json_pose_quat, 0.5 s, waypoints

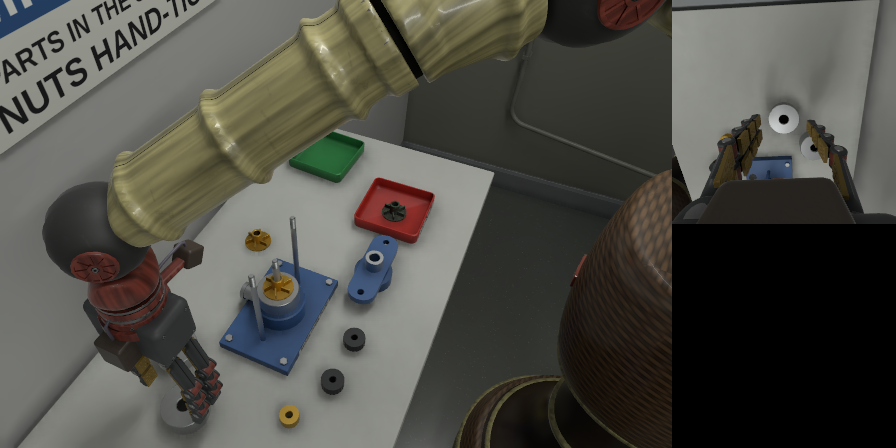R 551 568 74, 0 0 -100, 98 18 0, 73. Camera 229 692 670, 39 -56 -73, -82 -57 0
{"arm": {"position": [0.551, 0.568, 0.074], "rotation": [0.003, -0.640, -0.768, -0.001], "gripper": 0.073}}

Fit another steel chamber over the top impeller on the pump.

{"arm": {"position": [0.552, 0.567, 0.027], "rotation": [0.003, -0.640, -0.768, -0.004]}}
